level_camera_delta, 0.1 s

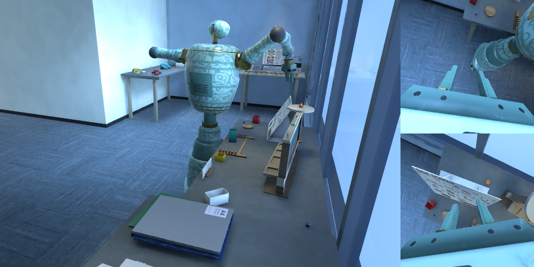R 653 313 1968, 21 98 7, 30 0 -95, 42. L -50 364 2463, 44 88 -17, -32 -2 -95, 45. Base. Camera 744, 1 35 94, 100 -2 0

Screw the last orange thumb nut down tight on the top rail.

R509500483500520503500 L500500500 B500500500
